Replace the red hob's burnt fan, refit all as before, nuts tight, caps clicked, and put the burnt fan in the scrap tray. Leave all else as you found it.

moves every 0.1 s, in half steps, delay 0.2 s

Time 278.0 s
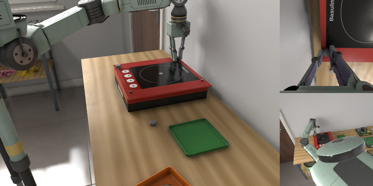C530 R540588488501600500404501473019e450539497

hold
R500490500500500500505
R500468502
R491460520
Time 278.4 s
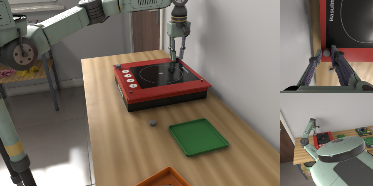C530 R540588488500600500404500473028e451539497

R472480557
R457510587
R451538597
R455554587
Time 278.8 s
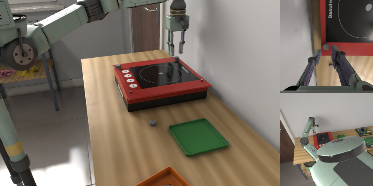C530 R538583492500600500404500473033e448536497

R460566581
R464566571
R472552553
R483532534
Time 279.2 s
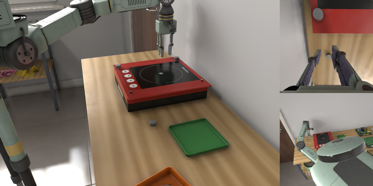C530 R529591509500600500404500473033e438542505

R494516514
hold
hold
R500498500
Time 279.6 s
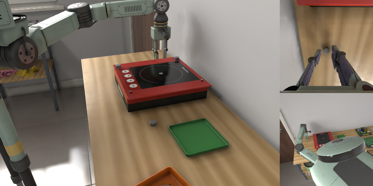C530 R524601519500600500404500473033e434546508

hold
hold
R498512500
R498522502500500500497
R498524502
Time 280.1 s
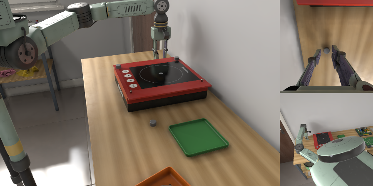C530 R524601519500600500404500473033e434546508

R500518500
hold
hold
R500500500500500500480
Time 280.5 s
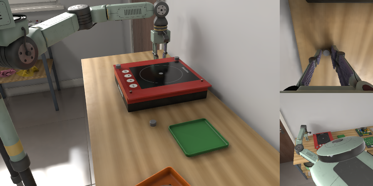C530 R524605520500600500404500473030e434548508

hold
hold
hold
hold
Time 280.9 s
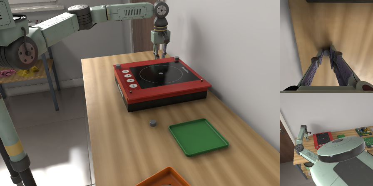C530 R524605520500600500404500473019e434548508

hold
hold
hold
hold
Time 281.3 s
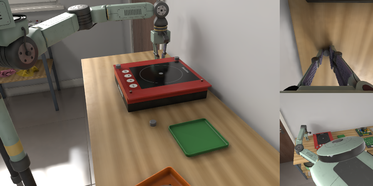C530 R524605520500600500404500473019e434548508

hold
R500496500
R502478496
R504454486
R513434462
R522426439
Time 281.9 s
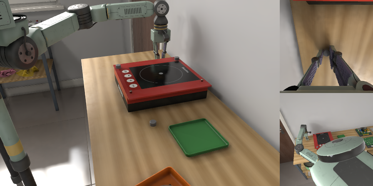C530 R524602519500600500404500473019e434547508

R528426423
R530432419
R533444411
R535458403
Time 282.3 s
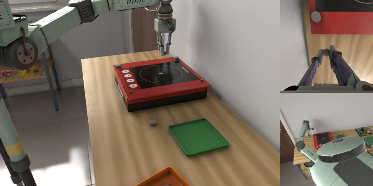C530 R528587506500600500404500473019e438540505

R537478397
R537494397
R539502393
R539504395
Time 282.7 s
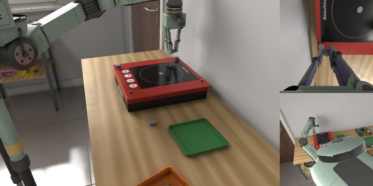C530 R536580486500600500404500473019e446535498

R539504395
R539502395
R537502397
R537504395
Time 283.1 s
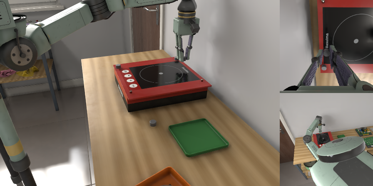C530 R544581464500600500404500473019e457534489

R537506395
R535506403
R528516423
R517526454
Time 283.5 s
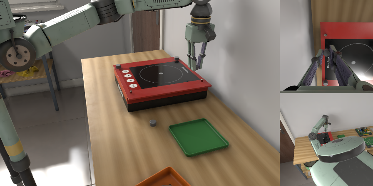C530 R552581442500600500404500473019e468534477

R509522480
hold
hold
hold
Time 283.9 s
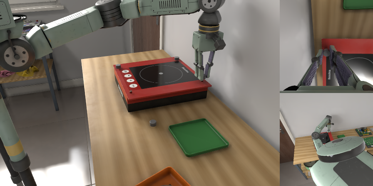C530 R555585433500600500404500473019e473536469

R500500500
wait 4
R500504502
R500508502
R500512500
R500512500
R500510500
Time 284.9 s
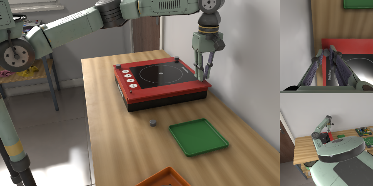C530 R555586433500600500404500473019e473537469

R500514500
R500512500
R500514500
R500518500
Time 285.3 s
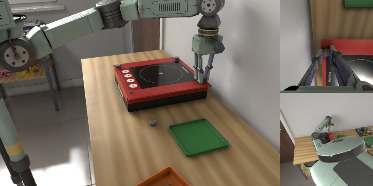C530 R555588433500600500404500473019e473538470

R500522500500500502500
R500526500
R500532500
R502502500500500500500
R502502500500500502500
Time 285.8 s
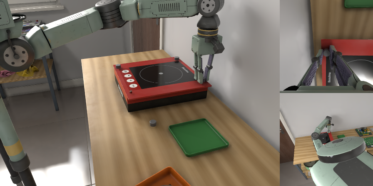C530 R555588433501600500404501473019e473538470

hold
hold
hold
hold
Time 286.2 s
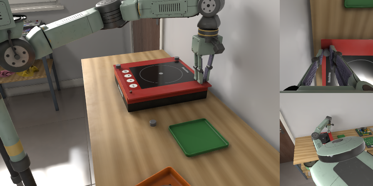C530 R555588433500600500404500473019e473538470

R500500500500500500500
hold
hold
hold
R500500500500500500510
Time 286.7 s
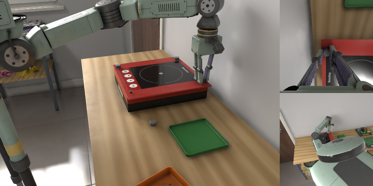C530 R555588433501600500404501473019e473538470

R500500500500500500509
hold
hold
R500500500500500502505
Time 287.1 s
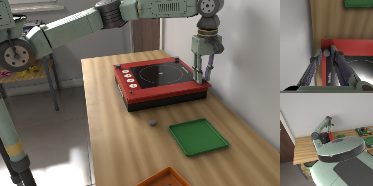C530 R555588433501600500404501473028e473538470

R500486500
R500468498
R483458481
R455464461
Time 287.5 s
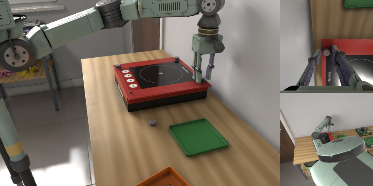C530 R555587433500600500404500473033e473538470

R434480444
R426496436
R422508432
R422512432
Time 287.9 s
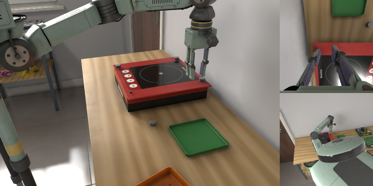C530 R545580425501600501404501473033e470533472

R422516432
R424522432
R428536438
R432550440
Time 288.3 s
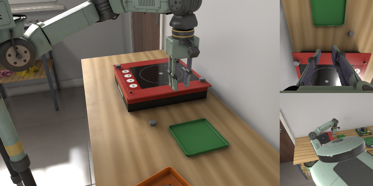C530 R529583410501600501404501473033e467531475

R436558444
R442558446
R451552457498500502500
R463542469
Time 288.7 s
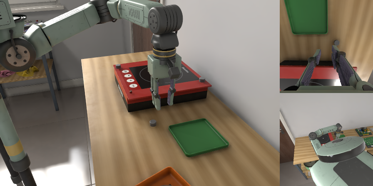C530 R515593398501600501404501473033e468533475

R480522483
R492510494
hold
hold
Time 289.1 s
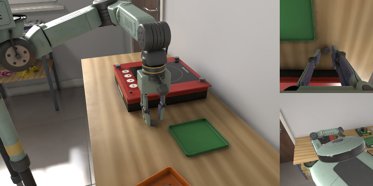C530 R509601392500600500404500473033e470536474

hold
R500512500
R498522500500500500497
R496524500
R498516500
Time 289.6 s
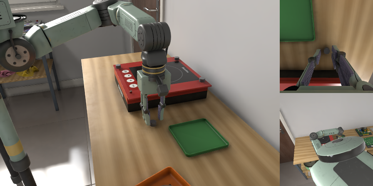C530 R509601392500600500404500473033e470536474

hold
hold
R500500500500500500480
hold
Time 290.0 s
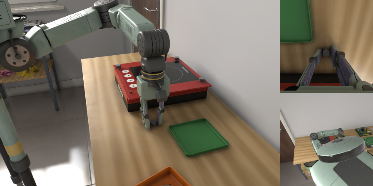C530 R508605392500600500404500473030e470538474

hold
hold
hold
hold
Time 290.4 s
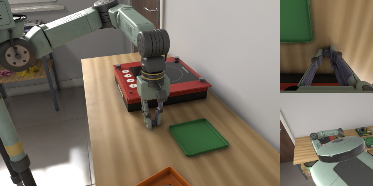C530 R508605392500600500404500473019e470538474

hold
hold
hold
hold
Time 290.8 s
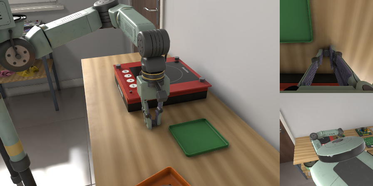C530 R508605392500600500404500473019e470538474

R500496500
R498480502
R496458508
R485436522
R473420535
R463420549
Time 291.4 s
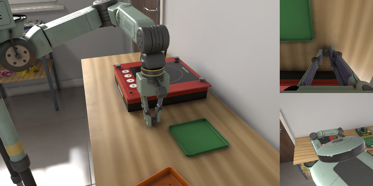C530 R508601393500600500404500473019e469536475

R456432557
R450458567
R446482570
R454502559
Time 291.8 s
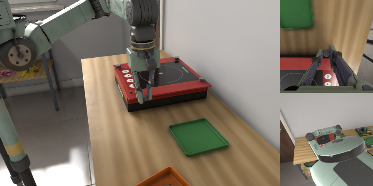C530 R501585402500600500404500473019e460528483

R469514541
R485512520
hold
hold
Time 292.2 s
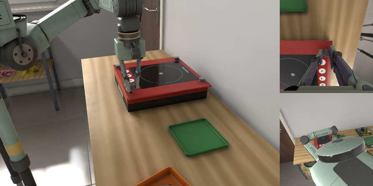C530 R492584414500600500404500473019e449529494

R500502500
hold
hold
hold
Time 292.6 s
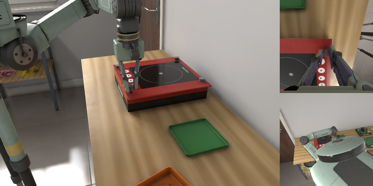C530 R491585415500600500404500473019e448529495

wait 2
R502504502
R502508502
R500510500
R500510500
R500510500
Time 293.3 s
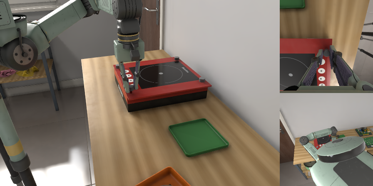C530 R491586415500600500404500473019e449529495

R500512500
R500514500
R500512500
R500512500
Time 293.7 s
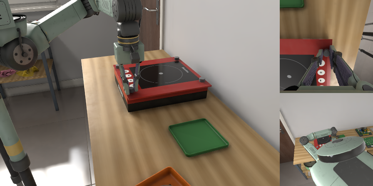C530 R491588415500600500404500473019e449530495

R500516500
R502520500
R502524500
R502502500
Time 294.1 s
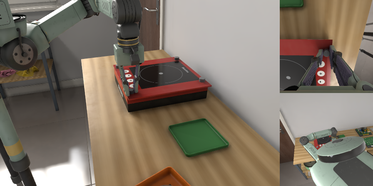C530 R491588415500600500404500473019e449531495

hold
hold
hold
hold
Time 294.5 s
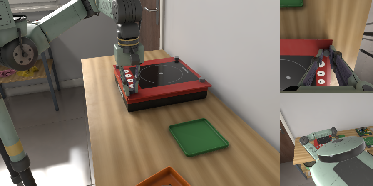C530 R491588415500600500404500473019e449530495

hold
R500500500
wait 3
R500500500500500500510
R500500500500500500509
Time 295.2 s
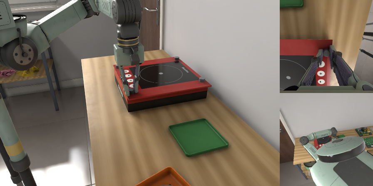C530 R491588415500600500404500473019e449530495

hold
hold
R500500500500500500505
R500486500
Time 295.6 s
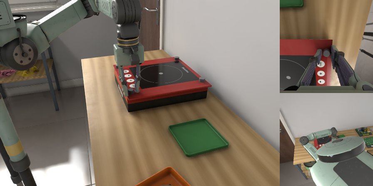C530 R491588415500600500404500473028e449530495

R500468500500500500532
R494442500
R484424496
R466416491
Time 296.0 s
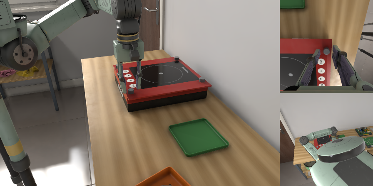C530 R491584415500600500404500473041e448529495

R450420487
R444426484
R444430484
R454446487
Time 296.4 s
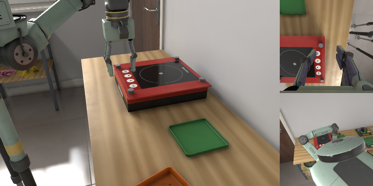C530 R483567413501600500404501473060e445521494

R466462491
R482480495
R494492498
hold
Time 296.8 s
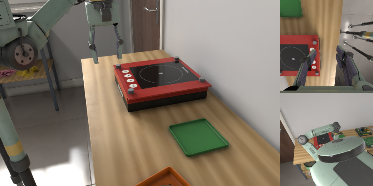C530 R475556411501600500404501473060e441515492

hold
hold
hold
hold
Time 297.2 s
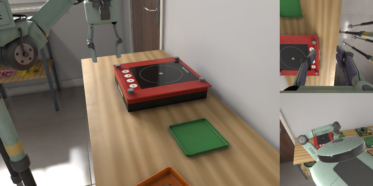C530 R474556411500600500404500473060e441514492

hold
hold
hold
hold
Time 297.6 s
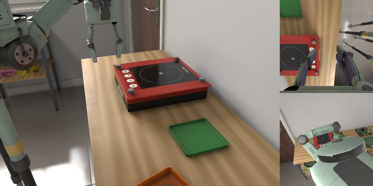C530 R474556411500600500404500473060e441514492

hold
hold
hold
hold
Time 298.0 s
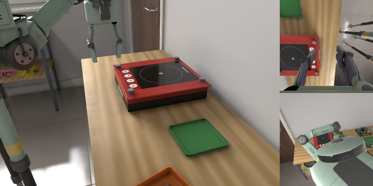C530 R474556411500600500404500473060e441515492

done
